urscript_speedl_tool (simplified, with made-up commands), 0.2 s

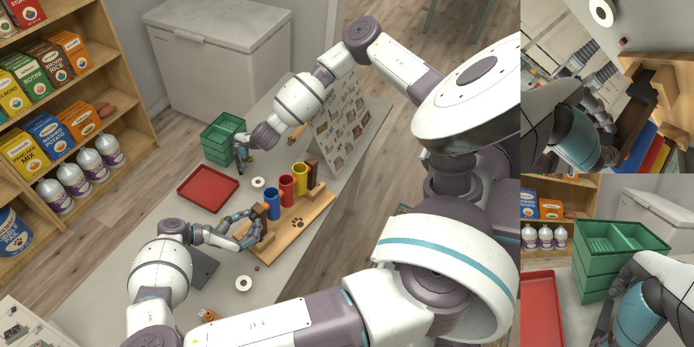R -148 1039 968, -28 96 -8, -33 -1 95, 50, tips 22 10 153, 22 106 155, 8 54 93. L -82 924 600, 69 0 72, -62 -49 60, 18, tips 22 -36 153, 33 -74 155, 9 -75 154. Base. Camera 1907, -4 76 65, 100 6 0

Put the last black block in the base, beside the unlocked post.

right: speedl(in_tool([0.000, 0.000, 0.000, 0.00, 0.00, 0.00]), a=5)
right: rq_move(165)
right: set_thumb([0.000, 0.020, 0.000])
right: set_index([0.000, -0.015, 0.000])
right: set_middle([0.000, 0.000, 0.000])
left: speedl(in_tool([0.000, 0.000, 0.000, 0.00, 0.00, 0.00]), a=5)
left: rq_move(248)
left: set_thumb([0.000, 0.000, 0.000])
left: set_index([0.000, 0.000, 0.000])
left: set_middle([0.000, 0.000, 0.000])
set_base([0.000, 0.000, 0.00])
